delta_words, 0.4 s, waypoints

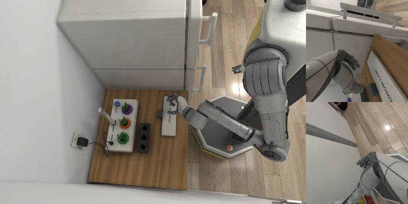R 404 1243 733, -95 29 -13, 17 81 56, 104, tips 9 -10 133, 25 112 135, 7 113 135, -11 113 131. L -39 1076 423, -73 68 12, -4 13 -99, 54, tips 13 -16 134, 26 -86 136, 7 -86 135, -11 -44 71. Base. Camera 2046, -12 92 39, 99 13 0

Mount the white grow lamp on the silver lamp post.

R left 1t500500500i500500500m500500500r500500500 L left 15 down 17 near 24 tipnear 7 cw 3 tipright 1 open 1t500500500i500500500r500500500 B500500500
